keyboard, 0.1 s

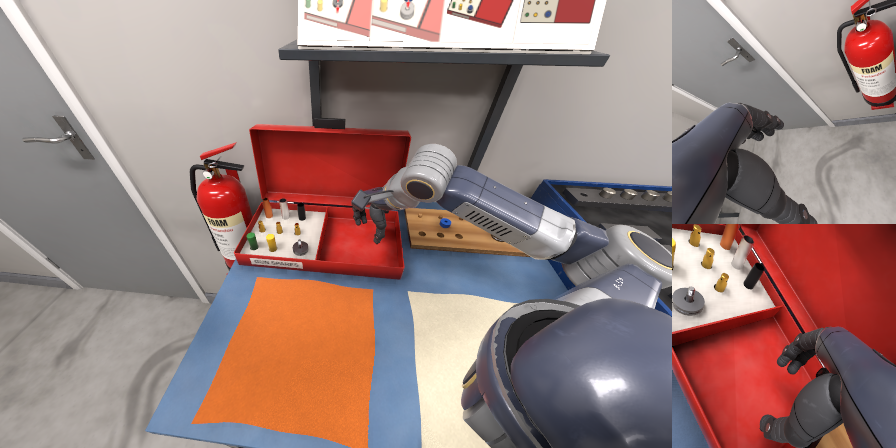R 79 405 429, 0 100 0, -43 0 90, 56, tips 15 11 124, 23 82 125, 6 82 125, -10 40 66, -21 39 59. L -480 175 208, 0 100 0, 41 0 -91, 96, tips 15 12 123, 21 -106 124, 4 -106 125, -13 -107 122, -28 -104 102. Base. Head -24 42. Camera 1352, 0 67 74, 100 0 0

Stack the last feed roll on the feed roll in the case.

R> d23 e2
